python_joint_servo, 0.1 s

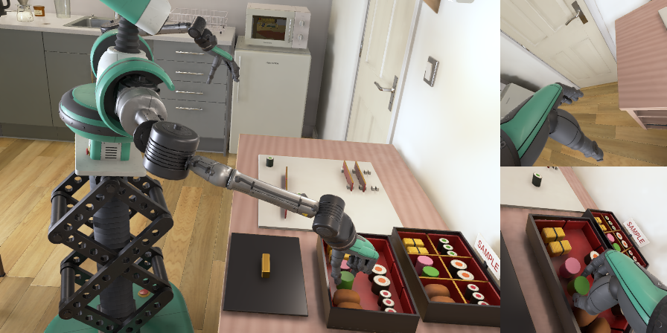R joints 84 90 -93 61 130 -53 -59, 435 -649 44, 0 2 -100, 97 26 0, 18, tips 15 23 124, 15 69 125, 7 45 63, -10 43 56, -22 42 51. L joints 65 96 -42 132 75 -75 50, 423 339 211, 0 0 -100, -98 -18 0, 96, tips 15 12 123, 21 -106 124, 4 -106 125, -13 -107 122, -28 -104 102. Torso joints 252. Base. Camera -73 -1354 689, 32 85 -43, 95 -32 7
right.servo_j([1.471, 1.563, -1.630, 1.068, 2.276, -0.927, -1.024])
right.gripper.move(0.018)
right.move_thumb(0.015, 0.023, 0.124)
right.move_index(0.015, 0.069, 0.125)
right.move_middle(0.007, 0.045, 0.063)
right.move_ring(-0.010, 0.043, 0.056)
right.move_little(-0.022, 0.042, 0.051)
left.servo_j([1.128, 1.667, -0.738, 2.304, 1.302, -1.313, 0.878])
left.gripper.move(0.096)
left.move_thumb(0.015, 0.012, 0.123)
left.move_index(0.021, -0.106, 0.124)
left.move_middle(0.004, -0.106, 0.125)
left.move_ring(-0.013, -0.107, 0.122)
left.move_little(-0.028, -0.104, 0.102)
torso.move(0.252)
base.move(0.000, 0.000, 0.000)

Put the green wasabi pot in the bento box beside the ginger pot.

right.servo_j([1.469, 1.560, -1.632, 1.066, 2.278, -0.924, -1.027])
right.gripper.move(0.003)
right.move_thumb(0.015, 0.027, 0.124)
right.move_index(0.016, 0.065, 0.125)
right.move_middle(0.007, 0.045, 0.064)
right.move_ring(-0.011, 0.042, 0.056)
left.servo_j([1.128, 1.664, -0.737, 2.304, 1.300, -1.316, 0.879])
